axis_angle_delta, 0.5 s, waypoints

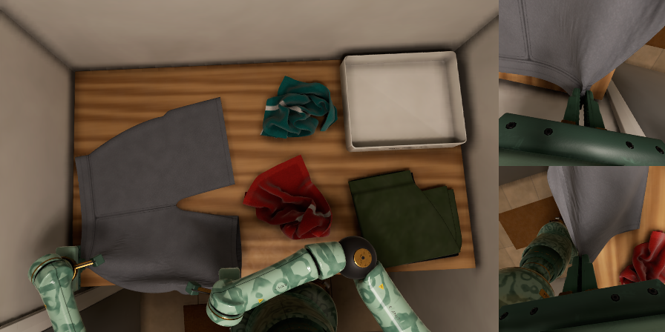R 358 118 980, -1 0 -100, 98 -21 -1, 3. L 506 518 903, 3 10 -99, -98 19 -1, 9. Base. Camera 506 34 2025, 14 -3 -99, -24 -97 0

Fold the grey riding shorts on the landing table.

right position: -0.2 -0.1 0.5; rotation: 0.10 0.85 0.52 0.1; gripper: 0.4
left position: 0.1 0.0 0.0; rotation: 0.41 -0.84 -0.36 0.1; gripper: 0.4
base: 0.0 0.0 0.0
